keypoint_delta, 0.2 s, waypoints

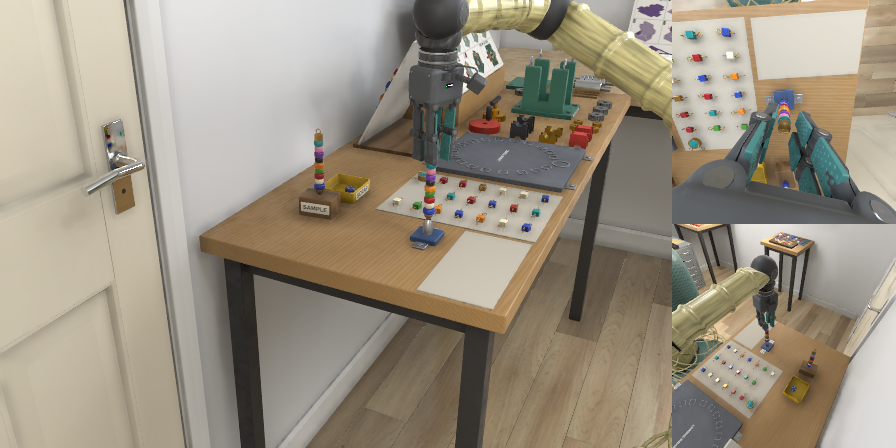R 164 396 1120, 0 100 0, -75 0 -66, 26. Base. Camera 569, 0 43 90, 100 1 0

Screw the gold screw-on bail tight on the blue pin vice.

R499500500466500515534500484 B500500500
